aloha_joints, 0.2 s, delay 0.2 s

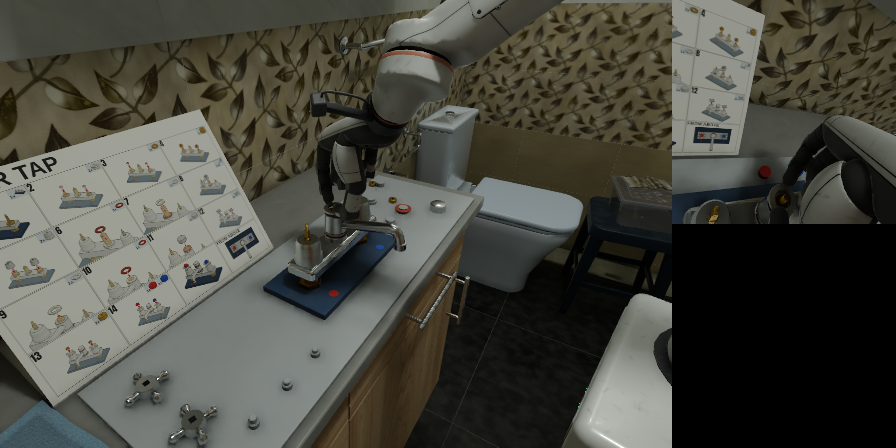R joints -14 4 124 -52 28 72, 608 96 127, 7 13 -99, 91 -42 1, 16, tips 24 38 155, 25 90 157, 9 62 96, -14 58 85, -30 58 77. Torso joints 520. Base. Camera 192 515 453, 60 -61 -52, -72 -69 -2
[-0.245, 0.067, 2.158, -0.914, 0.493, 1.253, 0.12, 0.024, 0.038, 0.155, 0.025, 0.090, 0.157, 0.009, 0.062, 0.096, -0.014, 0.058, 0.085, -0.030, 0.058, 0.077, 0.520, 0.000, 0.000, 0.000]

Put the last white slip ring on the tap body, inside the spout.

[-0.246, 0.068, 2.164, -0.928, 0.488, 1.273, 0.01, 0.024, 0.042, 0.154, 0.025, 0.087, 0.155, 0.009, 0.062, 0.096, -0.014, 0.058, 0.085, -0.030, 0.058, 0.078, 0.520, 0.000, 0.000, 0.000]
